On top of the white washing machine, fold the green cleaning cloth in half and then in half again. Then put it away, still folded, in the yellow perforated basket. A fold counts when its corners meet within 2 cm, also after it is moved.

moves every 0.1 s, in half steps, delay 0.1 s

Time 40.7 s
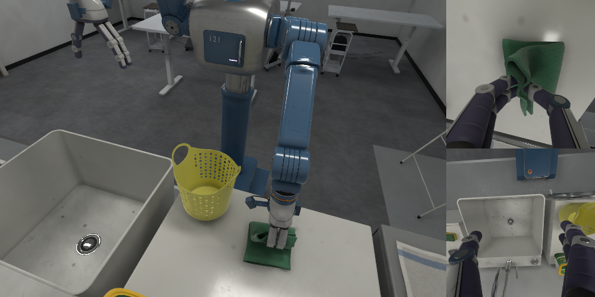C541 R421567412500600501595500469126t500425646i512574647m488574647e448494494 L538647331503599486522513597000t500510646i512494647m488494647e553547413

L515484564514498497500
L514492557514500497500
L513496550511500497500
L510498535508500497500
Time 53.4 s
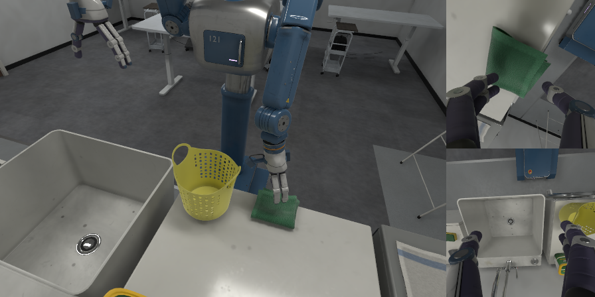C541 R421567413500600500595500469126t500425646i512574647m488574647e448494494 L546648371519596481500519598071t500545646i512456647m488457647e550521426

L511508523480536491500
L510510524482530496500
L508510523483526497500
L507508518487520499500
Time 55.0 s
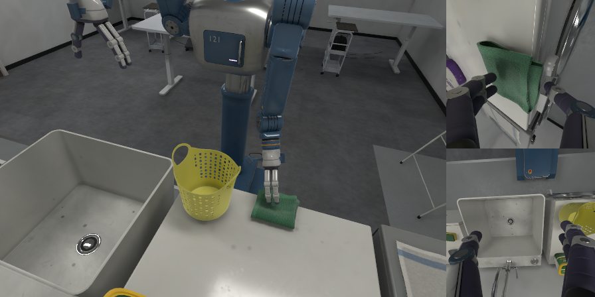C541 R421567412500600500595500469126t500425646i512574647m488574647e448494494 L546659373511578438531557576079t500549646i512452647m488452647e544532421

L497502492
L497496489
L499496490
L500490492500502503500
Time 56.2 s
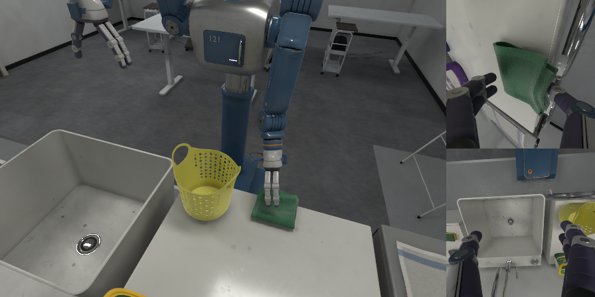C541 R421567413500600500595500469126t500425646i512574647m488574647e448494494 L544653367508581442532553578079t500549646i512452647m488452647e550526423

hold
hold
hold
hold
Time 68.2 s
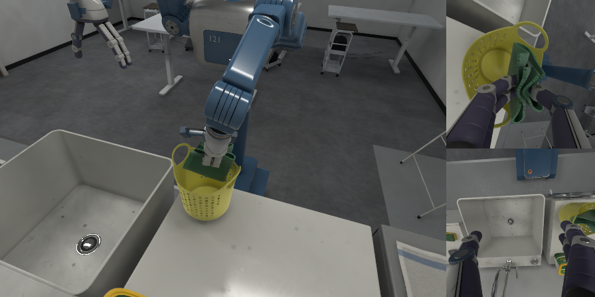C541 R421567413500600500595500469126t500425646i512574647m488574647e448494494 L495613369484589543502457590005t500516647i512494648m488493647e535536422

L515530538525482497500
hold
hold
hold
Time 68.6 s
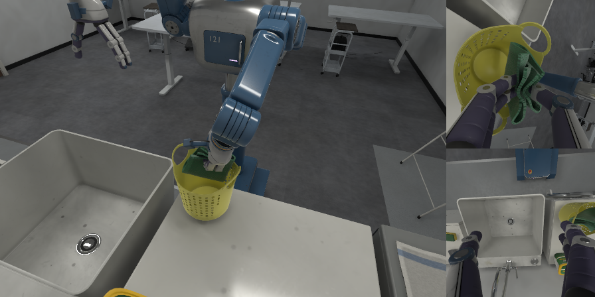C541 R421567412500600500595500469126t500425646i512574647m488574647e448494494 L495615369479585549493449585005t500516647i512494648m488493647e537543419

hold
L513518538510500496500
hold
hold
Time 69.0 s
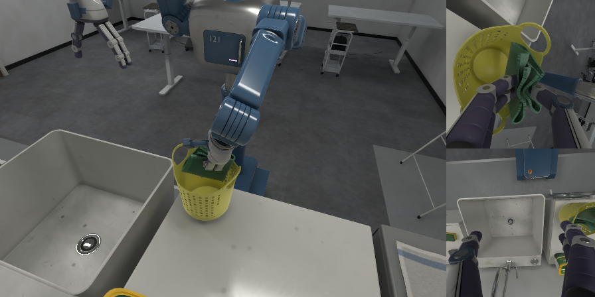C541 R421567413500600500595500469126t500425646i512574647m488574647e448494494 L495615370479585549493449586005t500516647i512494648m488493647e537543419

hold
hold
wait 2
L511530540508496494500
L506540542506494492500
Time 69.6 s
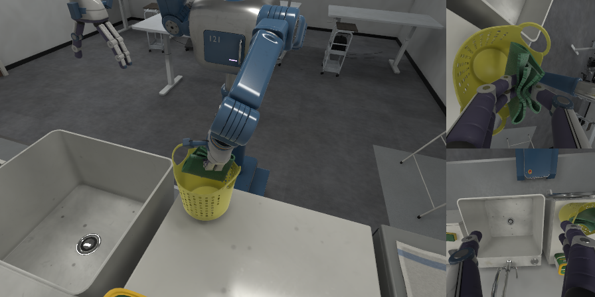C541 R421567413500600500595500469126t500425646i512574647m488574647e448494494 L495615370479585549493449586005t500516647i512494648m488493647e537543419

L503544542506492492500
L503544540504492493500
L504544538504492493500
L504544533503492492500
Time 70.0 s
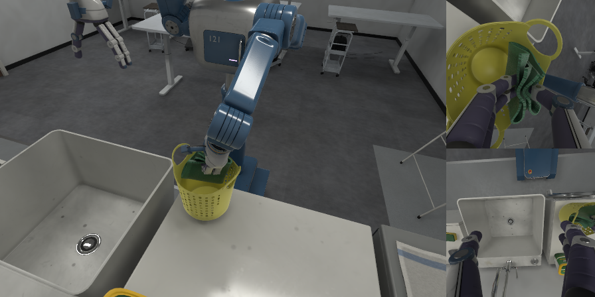C541 R421567413500600500595500469126t500425646i512574647m488574647e448494494 L493622372480586547486451586005t500516647i512494648m488493647e535542420

L504542530501492493500
L503542528503494494500
L503540525501494496500
L504540524500496497500
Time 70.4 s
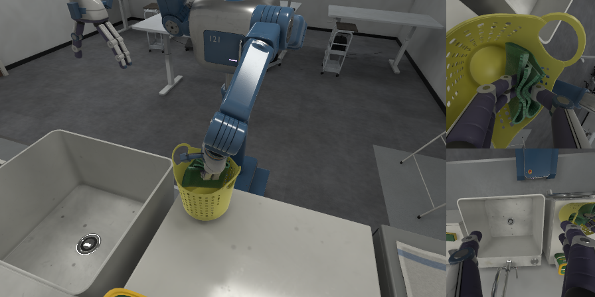C541 R421567413500600500595500469126t500425646i512574647m488574647e448494494 L492629373481588544481452586005t500516647i512494648m488493647e533543420

L506538523499496496500
L507538521497498497500
L507536516496500499500
L506536511493502499500
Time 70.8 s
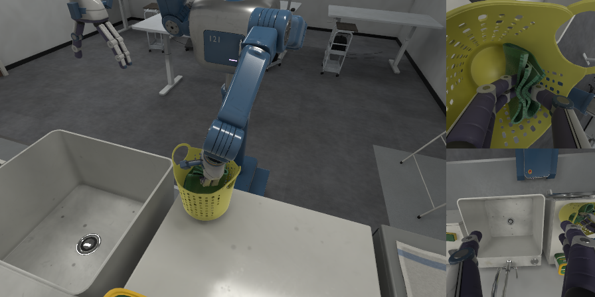C541 R421567413500600500595500469126t500425646i512574647m488574647e448494494 L492637373481590540478456587005t500516647i512494648m488493647e532545420

L504536507492504500500
L504534507489504500500
L503532503484506501500
L500528500480508503500
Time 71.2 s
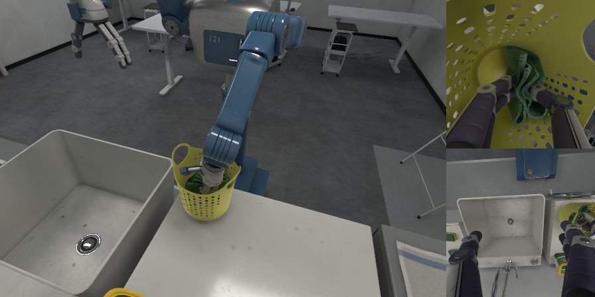C541 R421567412500600500595500469126t500425646i512574647m488574647e448494494 L491643370482593533481464591005t500515647i512494648m488493647e531547420

L497526497476510504500
L497524494473512504500
L496524496470512504500
L497520497469510503500
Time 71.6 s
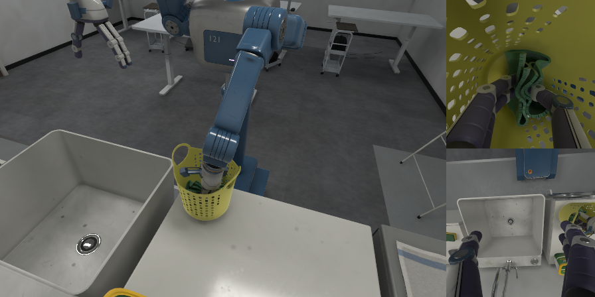C541 R421567413500600500595500469126t500425646i512574647m488574647e448494494 L491650367482597518489480597005t500515647i512494648m488493647e530544422

L500510503477506503500
hold
L500496506499500501500
hold
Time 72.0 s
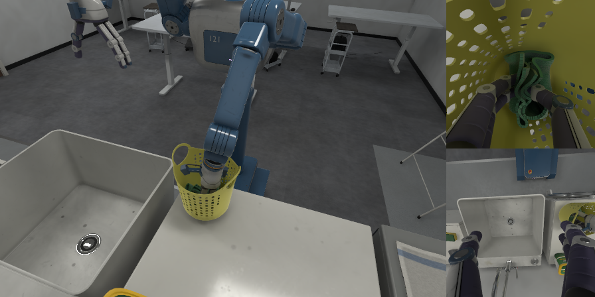C541 R421567413500600500595500469126t500425646i512574647m488574647e448494494 L490652366481598506492492599005t500515647i512493648m488493647e528540424

hold
hold
L501494501493500499500
L503492497483498497500
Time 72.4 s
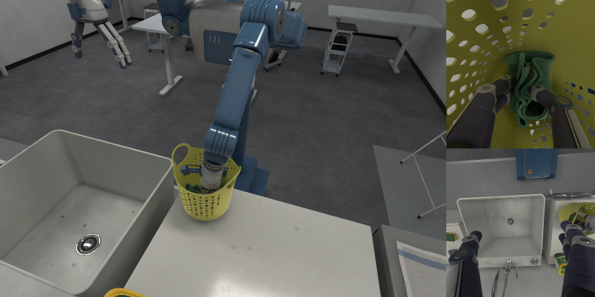C541 R421567412500600500595500469126t500425646i512574647m488574647e448494494 L490652366481598506492492599005t500515647i512493648m488493647e528541424

L503490494479498496500
L501490496477498497500
L501492496479498496500
L503492497479496496500
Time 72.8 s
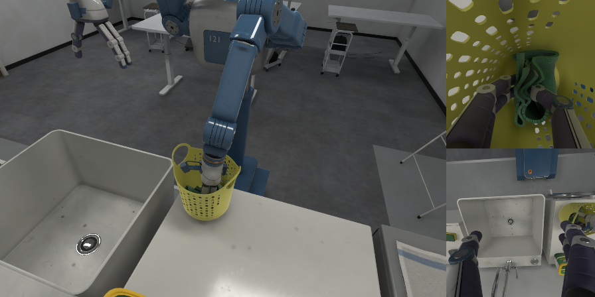C541 R421567413500600500595500469126t500425646i512574647m488574647e448494494 L491651364484598493490505599005t500515646i512493649m488492647e526537427

L504492496479496496500
L503492497479496496500
L501494501486498497500
hold
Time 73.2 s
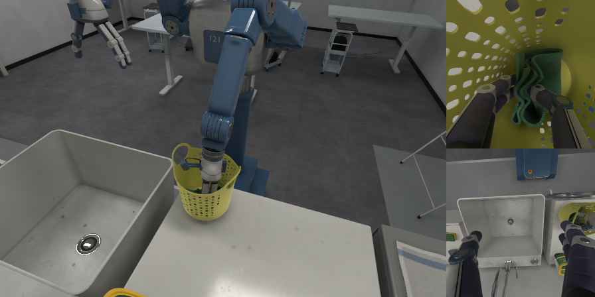C541 R421567413500600500595500469126t500425646i512574647m488574647e448494494 L492650361488596476487522597005t500515646i512493649m488492648e523533431

hold
hold
hold
hold
L497496511t500497498i500501497m500500498
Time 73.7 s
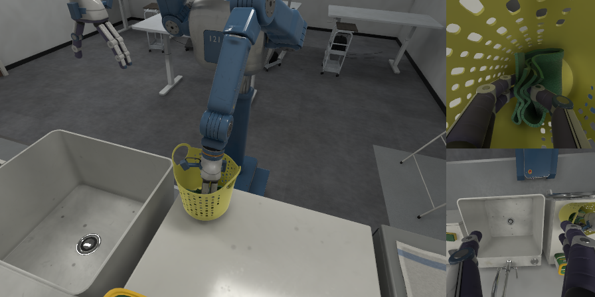C541 R421567412500600500595500469126t500425646i512574647m488574647e448494494 L492650361489596475487523596005t500515646i512493649m488492648e522533432

L499498513t500508499i500488498m500488499
L499498513t500515499i500480498m500481499
Lt500516500i500480499m500481500
L499494510t500510500
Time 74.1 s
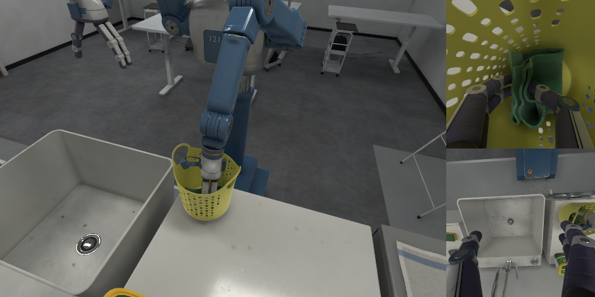C541 R421567413500600500595500469126t500425646i512574647m488574647e448494494 L492650362489596475487523596027t500524645i512480647m488479647e521533432

L499488510501500501500t500504500i500494500m500495500
L499480510504500501500
L499474507506500503500t500499500
L500472506506500503500
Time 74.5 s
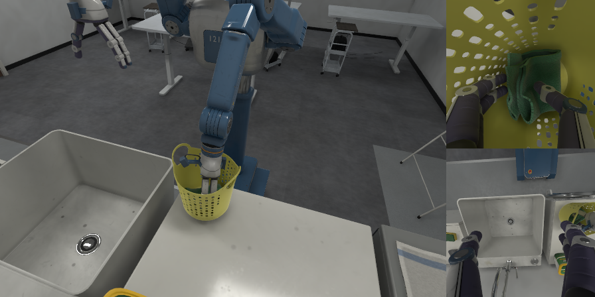C541 R421567413500600500595500469126t500425646i512574647m488574647e448494494 L492647363488597477487522597042t500531645i512471647m488471647e521531433

L500474506506500500500
L500476506506502500500
L499474507506502500500
L499474507506500500500
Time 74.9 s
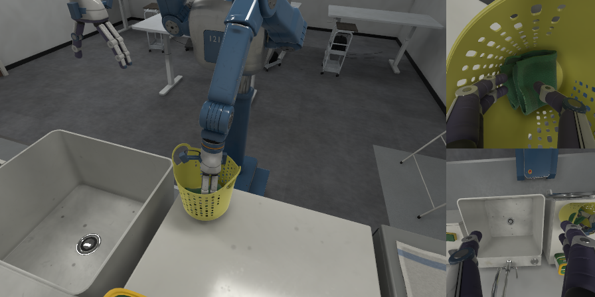C541 R421567413500600500595500469126t500425646i512574647m488574647e448494494 L492642362488597480487518598042t500530645i512471647m488471647e523529433

L500476508
L500476508506500500500
L500470511
L501462513506500500500
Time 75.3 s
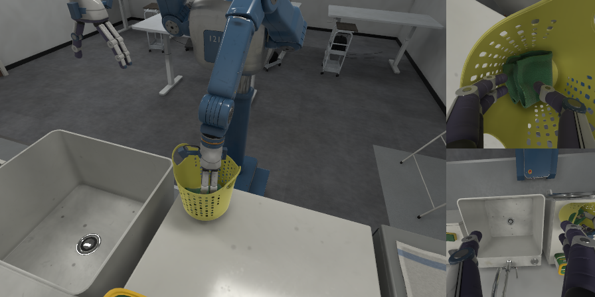C541 R421567413500600500595500469126t500425646i512574647m488574647e448494494 L492638363489598483487515598042t500530645i512471647m488471647e524527434

L503452514506500500500
L503442514507500499500
L504434518508502500500
L504432518508502500500
